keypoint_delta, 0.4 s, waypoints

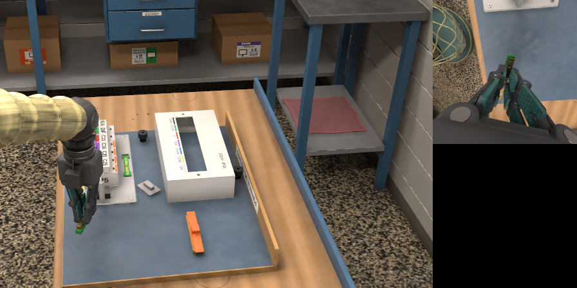R -248 941 1141, 1 100 -1, 98 -1 -19, 8. Camera 1050, 2 55 83, 100 -4 0

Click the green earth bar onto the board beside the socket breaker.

R524468611505499496490500504
